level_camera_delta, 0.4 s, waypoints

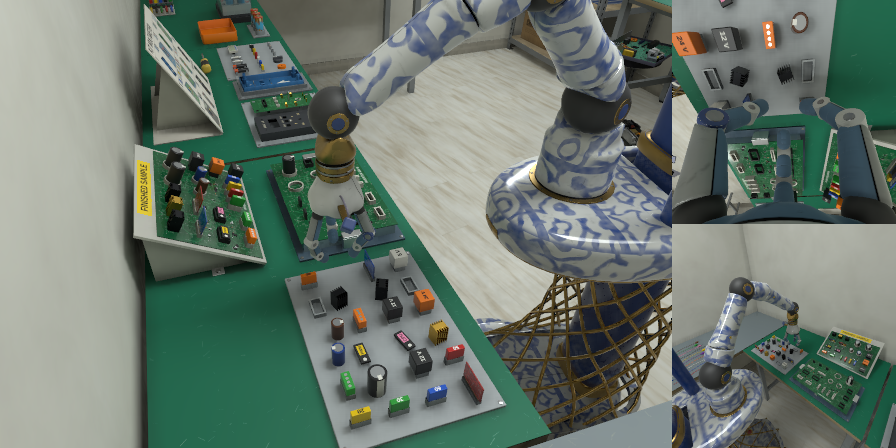R -10 580 675, 0 100 0, -95 0 31, 42, tips 0 -29 146, 25 14 147, -25 14 147. Base. Camera 697, -1 62 79, 100 2 0

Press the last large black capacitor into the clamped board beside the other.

R543507353500514500500t500500500i500500500m500500500 B500500500
